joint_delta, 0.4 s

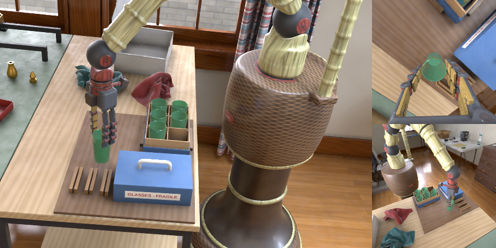R joints -7 36 30 72 0 42 -18, 692 77 867, 0 0 -100, -41 91 0, 56. Torso joints 261. Camera 928 1211 1729, -34 -75 -57, -93 35 11

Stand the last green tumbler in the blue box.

R500456486518500539500497
